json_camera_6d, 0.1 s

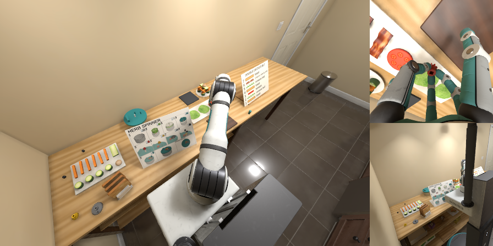R 255 -147 1133, 0 61 79, -89 36 -28, 15, tips 0 -14 147, 90 -29 145, 9 13 147, -10 13 147, -90 -29 145. Base. Camera 1740, 0 -61 -79
{"arm": {"position": [0.255, -0.147, 1.133], "rotation": [0.451, 0.704, -0.548, -0.892, 0.355, -0.278], "gripper": 0.015, "thumb": [0.000, -0.014, 0.147], "index": [0.090, -0.029, 0.145], "middle": [0.009, 0.013, 0.147], "ring": [-0.010, 0.013, 0.147], "little": [-0.090, -0.029, 0.145]}, "base": [0.000, 0.000, 0.000]}

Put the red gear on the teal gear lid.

{"arm": {"position": [0.249, -0.146, 1.131], "rotation": [0.451, 0.704, -0.548, -0.892, 0.354, -0.279], "gripper": 0.001, "thumb": [0.000, -0.005, 0.142], "index": [0.090, -0.029, 0.145], "middle": [0.004, 0.005, 0.142], "ring": [-0.004, 0.006, 0.142], "little": [-0.090, -0.029, 0.145]}, "base": [0.000, 0.000, 0.000]}
